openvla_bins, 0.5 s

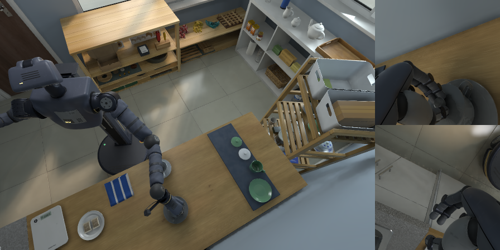R -1140 266 972, 24 96 -13, -9 15 98, 24, tips 15 28 124, 24 67 126, 6 66 126, -10 41 66, -22 39 59. L -70 474 995, 0 46 89, -81 -53 27, 10, tips 15 -34 125, 21 -59 126, 4 -60 125, -13 -53 122, -28 -55 109. Base. Camera 1201, 1 -45 -89

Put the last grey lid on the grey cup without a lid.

128 128 128 128 128 128 64 128 128 128 128 128 128 128 128 128 128 128 128 128 128 128 128 128 128 128 128 128 37 126 141 131 129 119 131 128 123 129 128 125 128 128 126 128 128 128 128
